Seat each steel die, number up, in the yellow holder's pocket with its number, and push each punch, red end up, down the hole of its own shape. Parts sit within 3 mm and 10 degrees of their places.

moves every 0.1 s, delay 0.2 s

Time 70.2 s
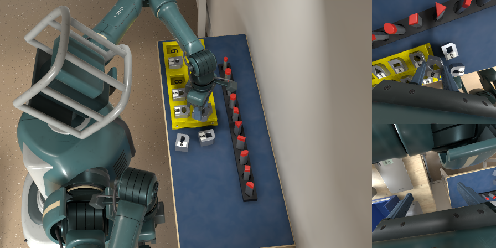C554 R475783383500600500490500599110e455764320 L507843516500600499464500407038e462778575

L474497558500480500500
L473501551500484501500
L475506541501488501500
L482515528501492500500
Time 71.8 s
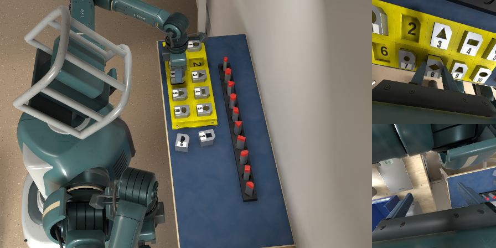C554 R475783383500600500490501599110e455764320 L488852556500600500512500401038e419789583

L500506500
L500505500
L500504500
L500502500
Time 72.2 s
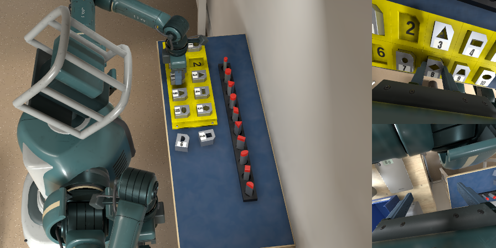C554 R475783383500600500490501599110e455764320 L488855556500600500512500401038e419789583

hold
hold
L500502500501500500510
hold
hold
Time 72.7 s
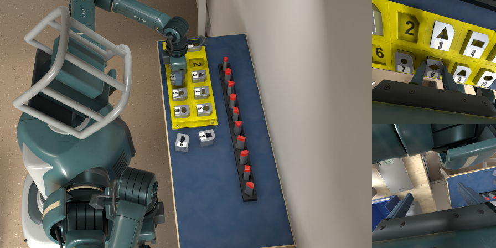C554 R475783383500600500490500599110e455764320 L488856556501600501512500401041e420789583

hold
L500493500
L500482500
L501477497
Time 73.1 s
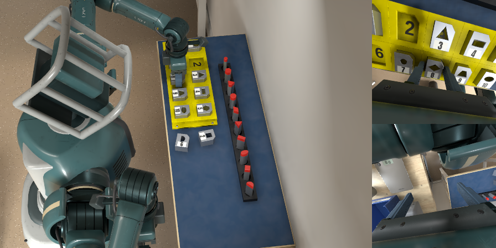C554 R475783383500600500490500599110e455764320 L488856556500600501512501401048e420789583

L503479491
L508486479500499500503
L514494466500498501500
L519499454500497501503e548487499
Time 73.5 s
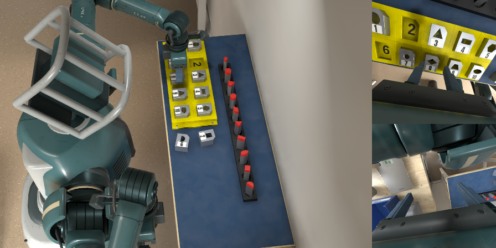C554 R475783383500600500490500599110e455764320 L489847554501600501512501401048e420788584

L522500445500497500500e558482495
L523500441500496500500e564481489
L524500441499495500500e566484481
L524501442499496500500
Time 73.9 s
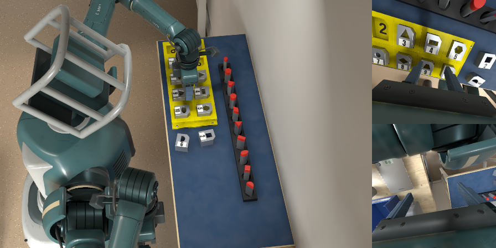C554 R475783383500600500490501599110e455764320 L499846529500600501517501401054e447781581

L522503444499496500500
L519507452
L515510464499498500500
L510510477
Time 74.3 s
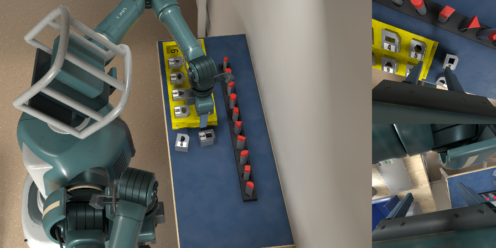C554 R475783383501600500490501599110e455764320 L508847508500600500522500403054e468778572

L504507490
L501503498500500499500
L500501501
hold
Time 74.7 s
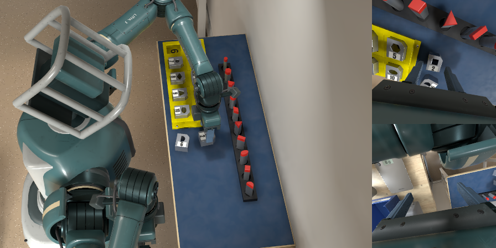C554 R475783383500600500490501599110e455764320 L512851500500600500523500403054e479779565

hold
hold
L500506500
L501512499
L501513499e503502498
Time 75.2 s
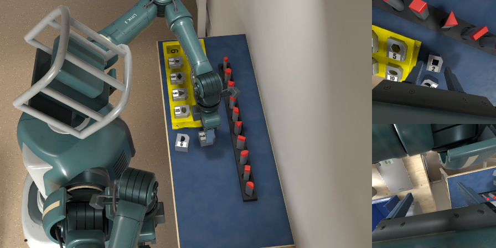C554 R475783383500600500490500599110e455764320 L512851500501600500523500403054e478779565

L501510500
L501507500
L500505500500500500475
hold
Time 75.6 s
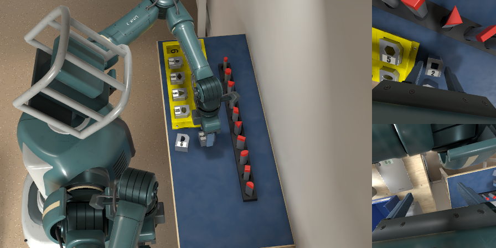C554 R475783383500600500490500599110e455764320 L512856500500600500523500403054e480780564

L500501500
hold
hold
hold
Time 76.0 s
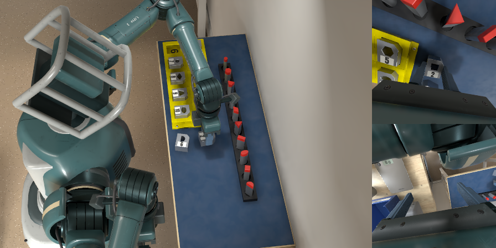C554 R475782383500600500490500599110e455764320 L512857499500600500523500403038e480781564

L500498500
L500489501
L500478504
L499473511
L498472520
L497477533500501500500
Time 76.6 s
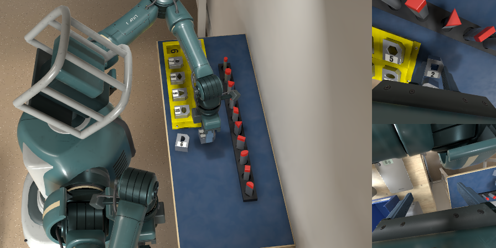C554 R475783383500600500490500599110e455764320 L512853500500600500523500403038e478779565

L496485544500502500500
L495492552500503500500
L494496557500503500500
L494499559500503500500e454507518
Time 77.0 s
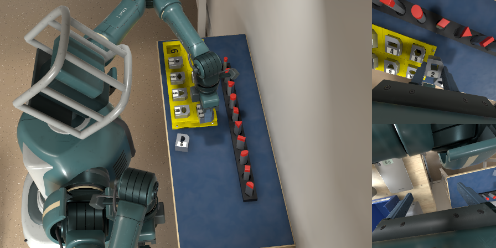C554 R475783383500600500490500599110e455764320 L510843514500600500522500402038e466777573

L495500559500503500500e458506513
L495499558500504500500
L495499558501504500500
L495499557501503500500
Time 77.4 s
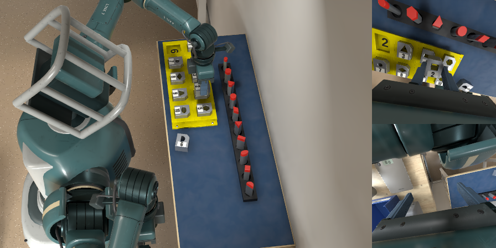C554 R475783383500600500490500599110e455764320 L507843542500600499517499401038e442782582

L495500554501502500500
L496502545500502500500
L497506534
L498514522
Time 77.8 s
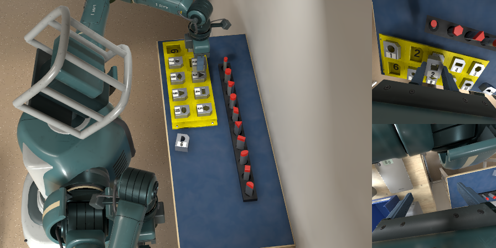C554 R475782383500600500490500599110e455764320 L505843564500600500513500401038e433785584

L499519513
L500514506
L500506501
hold
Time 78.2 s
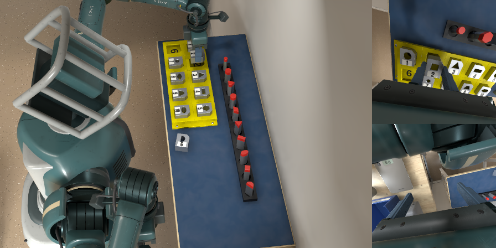C554 R475782383500600500490500599110e455764320 L504849575500600500512500401038e430786584

hold
hold
L499502500501501500500
L498505500
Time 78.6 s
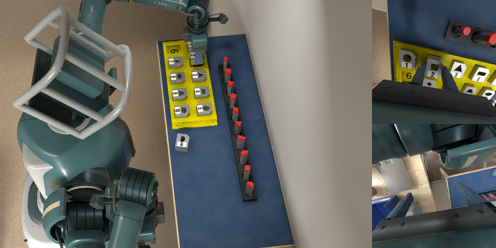C554 R475783383500600500490500599110e455764320 L504850575500600500512500401038e430786584

L498506500
L499506500
L500506500
L500505500
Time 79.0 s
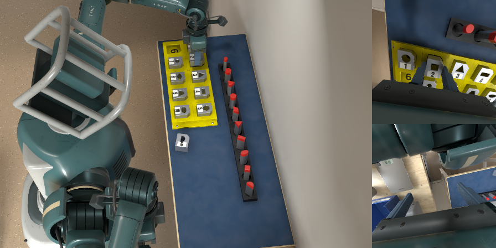C554 R475782383500600500490501599110e455764320 L503853575500600501511501401038e430787584

L500505500
L500505500
hold
hold
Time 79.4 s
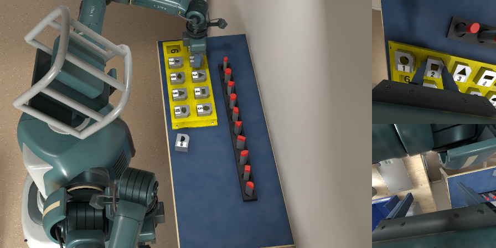C554 R475782383500600500490501599110e455764320 L503856575500600501511501401038e430787584

hold
L500502500500500500510
hold
hold
hold
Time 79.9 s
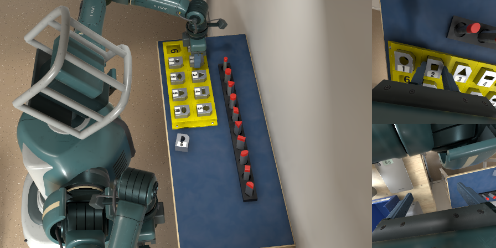C554 R475783383500600500490500599110e455764320 L503856575500600501511501401047e431787584

L500494499
L500483500
L500477497
L498479491
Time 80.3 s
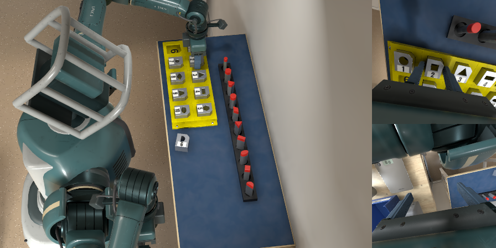C554 R475783383500600500490500599110e455764320 L503855575500600501511501401048e431787584

L497486480500501500504
L495493466500503500500
L494498453500504500506
L492500445500505501500e514495498
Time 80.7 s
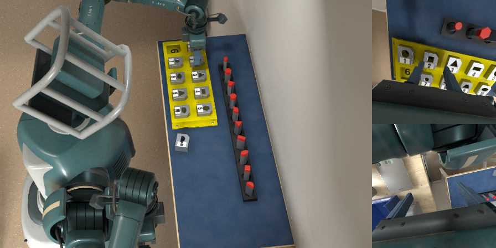C554 R475783383500600500490500599110e455764320 L503847571500600501510501401052e429786584

L491500441500506501504e520493498
L492500440499507500500e525491497
L491500440499507500500
L491500440499507500500
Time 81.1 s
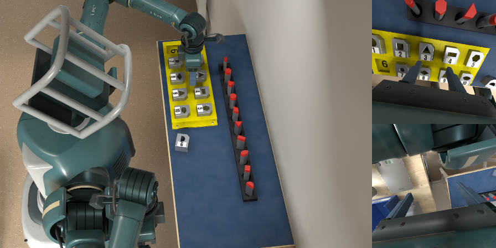C554 R475782383500600500490501599110e455764320 L500846548500600501503501400062e435784584

L491501439499507500500
L492500440499506500500e551488481
L492500443500505501500
L493501449500505501500
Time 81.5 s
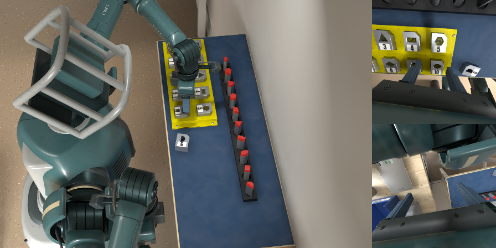C554 R475782383500600499490501599110e455764320 L496846522501600501492501400062e451781580

L494505458499504500500
L496512471
L498513483
L500508493
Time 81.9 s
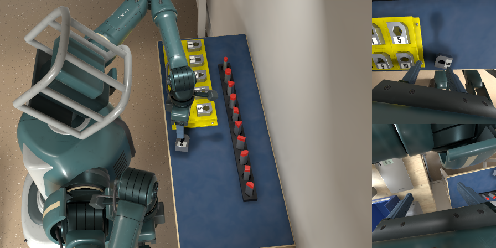C554 R475783383500600500490501599110e455764320 L493847500500600501485501401062e472777569

hold
hold
hold
hold
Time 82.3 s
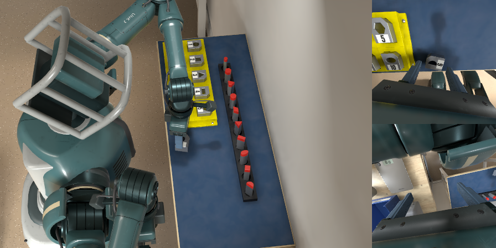C554 R475782383500600500490501599110e455764320 L493851495500600500485500401062e477779566

hold
L501506499
L503512498
L502513499
L500511500
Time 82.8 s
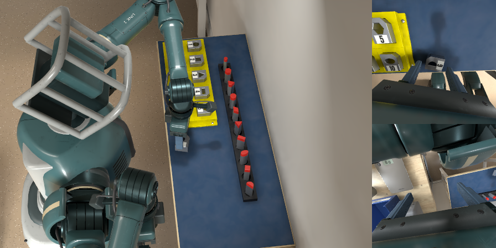C554 R475783383500600500490500599110e455764320 L493853495500600500485500401062e477779566

L500508500
L500505500500500500475
hold
hold
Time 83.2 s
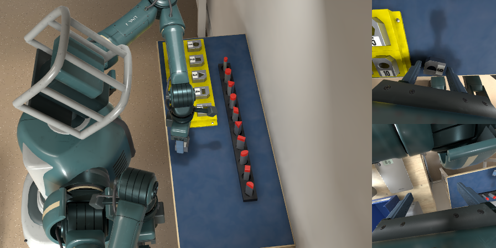C554 R475783383500600500490500599110e455764320 L493857495500600500485500401062e478782565

L500500500
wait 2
L500498500
L501489502e497490502
L502478505500501500500
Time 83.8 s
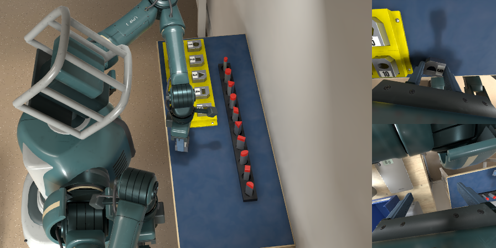C554 R475783383500600500490500599110e455764320 L493857495500600500485500401046e478782565

L505473514500504500500
L509473525500507500500
L514478539500511500500
L517485549500516500500
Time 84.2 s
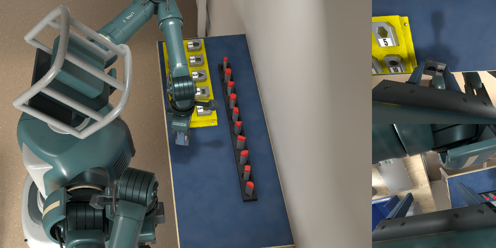C554 R475783383500600500490500599110e455764320 L495848499500600500481500402046e471777570

L516492557500521500500
L513497561500525500500
L508499562500528499500
L503499562500529499500
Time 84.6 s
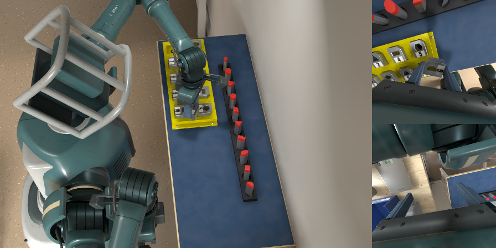C554 R475783383500600500490500599110e455764320 L501843518500600500461500408046e457778578

L497499563500529500500
L493500562500529500500
L488500561501529499500
L483499560501528499500
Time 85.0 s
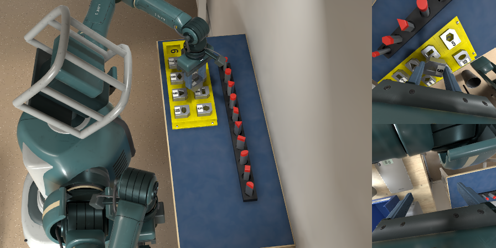C554 R475783383500600500490500599110e455764320 L502843545500600499427500432046e437784583

L478499558501526500500
L476500554500523500500e467511496
L476502547500518500500e472511495
L479505538501513500500e478511495
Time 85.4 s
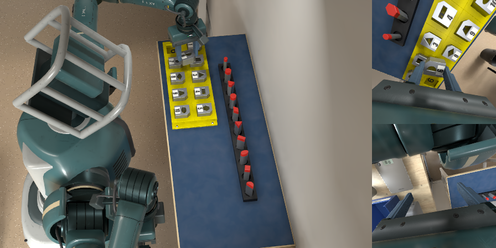C554 R475782383500600500490500599110e455764320 L495843572500600500406500467046e421788584

L485513525501509500500e486505497
L491520515e492502498
L496515507500502500500
L500505502
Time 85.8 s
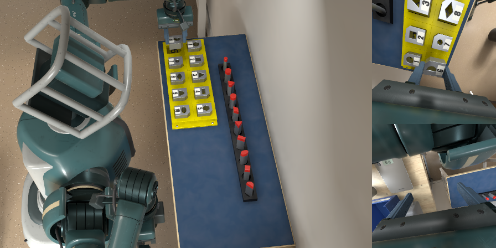C554 R475782383501600500490501599110e455764320 L485846588500600500401500487046e411792582

L500500499
hold
hold
hold
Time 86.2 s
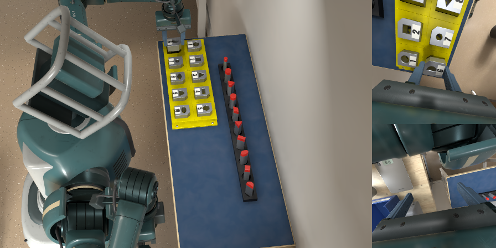C554 R475783383500600500490500599110e455764320 L484850590500600500401500489046e410792582

L500502500501500500500
L499505501502500500500
L499506501
L499506500
L500506500
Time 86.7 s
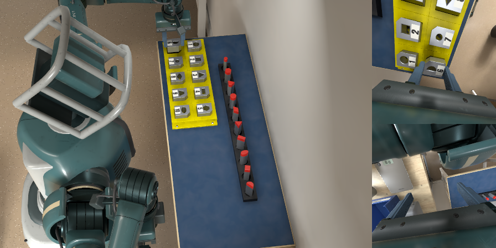C554 R475783383500600500490500599110e455764320 L484852590500600501401500489046e410792582

L500505500
L500505500
L500505499
hold
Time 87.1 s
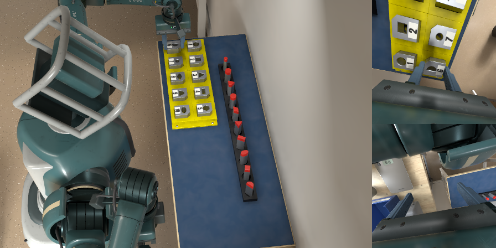C554 R475783383500600500490500599110e455764320 L484855590500600501401500489046e410792582

hold
L500501500
hold
L500502500500499500510
hold
L500502500500500500500
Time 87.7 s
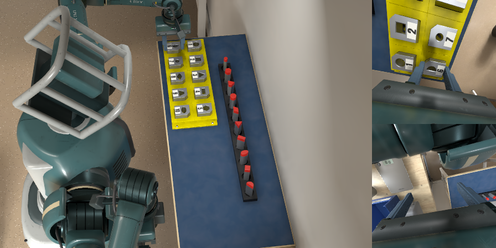C554 R475783383500600500490500599110e455764320 L484856590500600501401500489046e410791582

hold
L500498500
L500490500
L500481500
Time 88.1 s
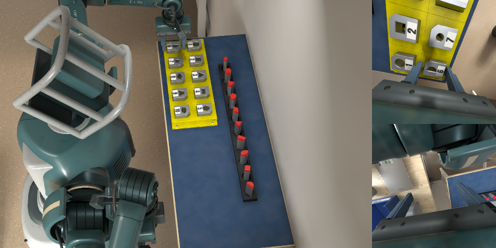C554 R475783383500600500490500599110e455764320 L484856590500600501401500489056e410791582

L503478498
L508480496500501500488
L519484491
L529487486500502500473
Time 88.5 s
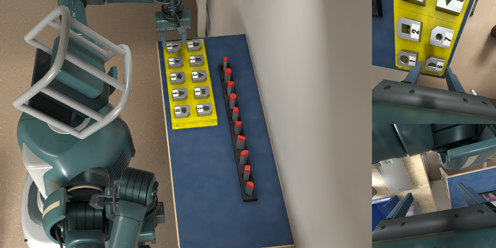C554 R475783383500600500490500599110e455764320 L484850590500600501401500489056e410791582

L540489480500504500500
L546488477499506500500
L549488476499506500500
L549490476499506500500e551482495
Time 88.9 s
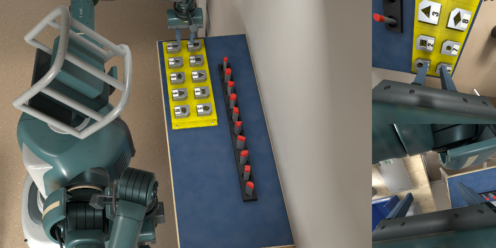C554 R475782383501600500490501599110e455764320 L499843583500600501400500493026e427786584

L545493477500505500500e546484493
L539495481500504499500
L529504485500503499500
L521509491500502499500
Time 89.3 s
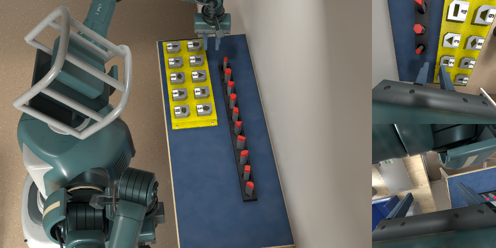C554 R475783383500600500490501599110e455764320 L517839574500600500400500501026e443781582

L511508495
L503504498
L499501501500500500500
hold
